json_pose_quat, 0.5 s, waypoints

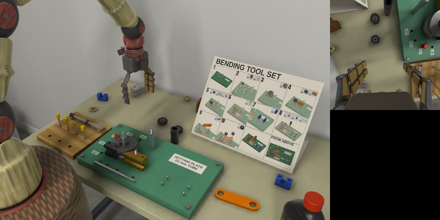R 589 235 123, -1 -1 -100, -99 -15 1, 112. Base. Camera -3 -655 754, 53 65 -55, 76 -65 -3
{"arm": {"position": [0.589, 0.235, 0.123], "rotation": [0.006, 0.758, -0.653, 0.000], "gripper": 0.112}, "base": [0.000, 0.000, 0.000]}

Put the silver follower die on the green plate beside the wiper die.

{"arm": {"position": [0.666, 0.334, 0.096], "rotation": [0.000, 0.738, -0.675, -0.001]}}
